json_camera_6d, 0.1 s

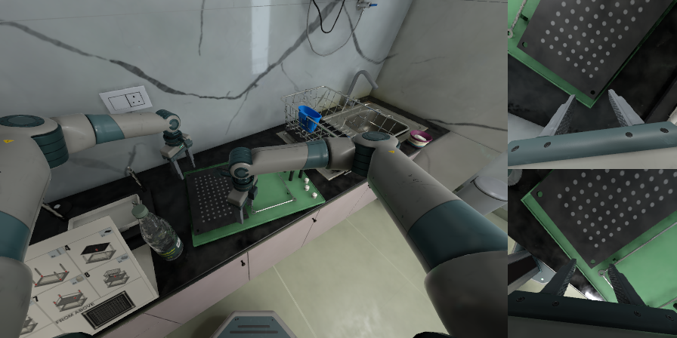R -34 162 698, 0 69 72, 42 -66 63, 72. L -311 7 845, 0 69 72, -42 65 -63, 72. Base. Head 0 46. Camera 1526, 0 -69 -72
{"right": {"position": [-0.034, 0.162, 0.698], "rotation": [-0.907, -0.303, 0.293, 0.421, -0.655, 0.627], "gripper": 0.072}, "left": {"position": [-0.311, 0.007, 0.845], "rotation": [0.907, 0.301, -0.295, -0.421, 0.655, -0.628], "gripper": 0.072}, "base": [0.000, 0.000, 0.000], "head": [-0.001, 0.801]}

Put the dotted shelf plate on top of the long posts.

{"right": {"position": [-0.033, 0.180, 0.717], "rotation": [-0.907, -0.304, 0.292, 0.422, -0.656, 0.626], "gripper": 0.072}, "left": {"position": [-0.310, 0.025, 0.864], "rotation": [0.907, 0.302, -0.293, -0.421, 0.655, -0.627], "gripper": 0.072}, "base": [0.000, 0.000, 0.000], "head": [-0.003, 0.801]}
